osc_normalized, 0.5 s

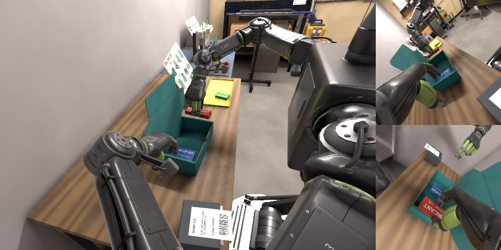R 438 -119 136, -1 -1 -100, -4 100 -1, 31, tips 16 25 124, 23 72 125, 6 70 126, -10 43 56, -22 42 51. L 408 225 191, 0 -17 -99, -4 98 -17, 63, tips 14 -8 125, 24 -86 125, 6 -86 126, -10 -40 66, -21 -39 60. Base. Camera 204 490 592, 34 -70 -63, -92 -40 -5

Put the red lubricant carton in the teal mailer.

[0.089, 0.460, -0.358, -0.002, -0.004, 0.001, 0.66, -0.008, 0.000, 0.006, 0.008, 0.006, 0.004, 0.000, -0.006, -0.005, 0.000, 0.000, 0.000, 0.000, 0.000, 0.000, 0.000, 0.004, -0.001, 0.000, 0.000, 0.000, -0.32, 0.000, 0.000, 0.000, 0.000, 0.000, 0.000, 0.000, 0.000, 0.000, 0.000, 0.000, 0.000, 0.000, 0.000, 0.000, 0.000, 0.000, 0.000]
